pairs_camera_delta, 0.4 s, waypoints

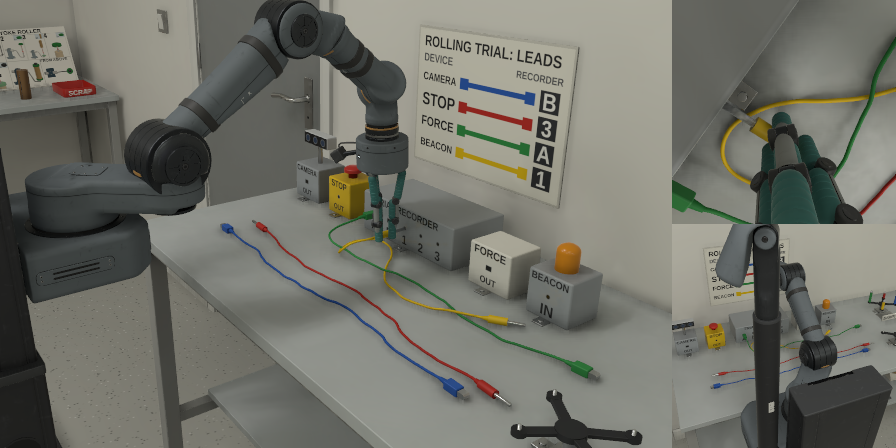R 95 17 1448, 4 92 39, 43 34 -84, 18. Base. Camera 604, 0 -93 -37

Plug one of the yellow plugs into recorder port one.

position x=+7 y=-2 z=+5 rotation rx=+0.0 ry=+0.1 rz=-0.1 grip=-9 | base forward=+0 left=+0 turn_left=+0.0
